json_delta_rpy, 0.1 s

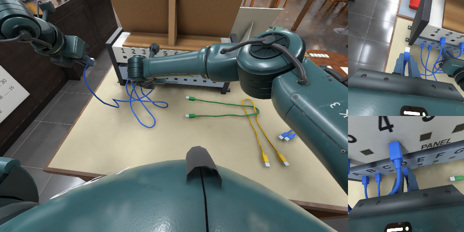R 586 154 74, 71 0 -71, 1 -100 1, 13. L 500 354 190, 60 1 -80, 1 -100 0, 13. Base. Head 8 52. Camera 103 10 468, 61 9 -79, 14 -99 0

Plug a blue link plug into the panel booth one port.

{"right": {"position": {"x": -0.5, "y": -0.8, "z": 0.0}, "rotation": {"roll": -0.2, "pitch": -0.1, "yaw": -0.1}, "grip": 0.21}, "left": {"grip": 0.00}}
